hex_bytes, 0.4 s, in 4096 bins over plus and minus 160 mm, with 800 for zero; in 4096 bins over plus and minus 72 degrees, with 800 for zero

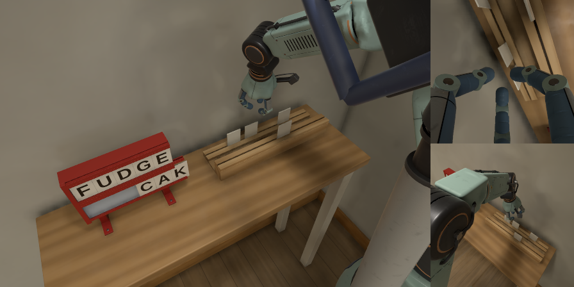R 97 581 697, 2 95 31, -48 28 -83, 24, tips 0 -20 147, 17 10 147, -17 9 147. Base. Camera 765, -3 73 68, 100 5 0

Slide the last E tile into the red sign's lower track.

920595945806951477D4F800800800800800800800800800800800800
